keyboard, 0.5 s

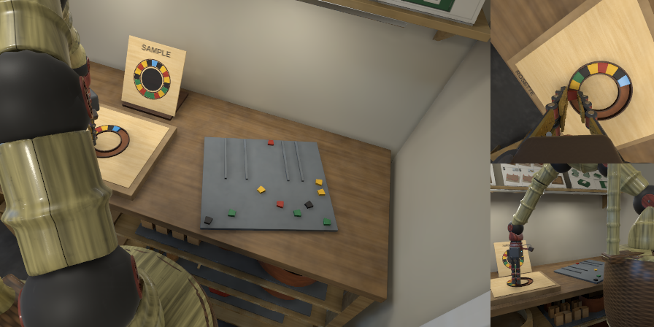R -409 817 725, -8 99 -7, 71 11 69, 21. Base. Camera 1768, 9 76 64, 99 -11 0

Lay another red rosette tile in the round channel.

> d2 f6 w2 x4
